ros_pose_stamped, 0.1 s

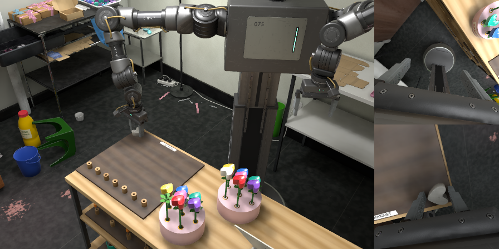R 154 -552 29, 0 0 -100, -63 -77 0, 49. L 365 130 320, 0 0 -100, 0 -100 0, 110. Camera 1430 -232 1043, -80 -6 -60, -7 100 0
right_pose: {position: {x: 0.1539, y: -0.5516, z: 0.0287}, orientation: {x: 0.942, y: -0.336, z: -0.001, w: 0.001}}
right_gripper: {position: 0.0491}
left_pose: {position: {x: 0.3650, y: 0.1303, z: 0.3205}, orientation: {x: 1.000, y: 0.001, z: 0.000, w: 0.000}}
left_gripper: {position: 0.1100}

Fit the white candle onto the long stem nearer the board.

right_pose: {position: {x: 0.1539, y: -0.5517, z: 0.0295}, orientation: {x: 0.942, y: -0.335, z: 0.000, w: 0.001}}
right_gripper: {position: 0.0311}
left_pose: {position: {x: 0.3646, y: 0.1307, z: 0.3205}, orientation: {x: 1.000, y: 0.001, z: 0.000, w: 0.001}}
